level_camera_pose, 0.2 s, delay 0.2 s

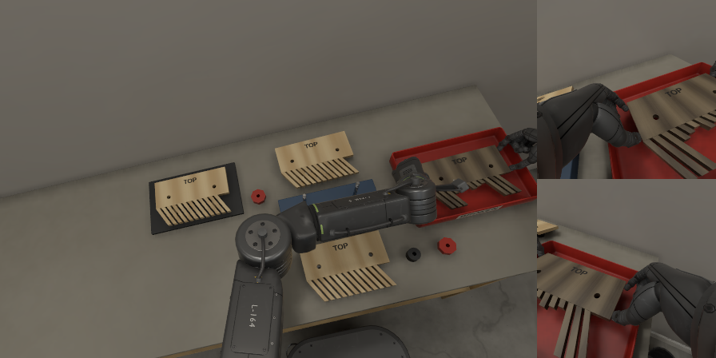R 476 767 394, -48 87 -12, -20 2 98, 26, tips 11 13 105, 13 67 106, 5 37 62, -9 34 55, -18 33 50. L 276 768 350, 48 87 10, 24 -2 -97, 27, tips 11 -12 105, 13 -67 105, 5 -37 62, -9 -34 55, -18 -33 50. Base. Camera 814, -10 90 43, 99 11 0
R619692348452587488480502598026t500500500i500500500m500500500r500500500l500500500 L569692337548587510524498403027t500500500i500500500m500500500r500500500l500500500 B500500500

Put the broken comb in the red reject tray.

R617697348478597493480502598012t515503500i502495499r500499500l501500500 L571697337523597504525499403012t516495500i503502500l501500500
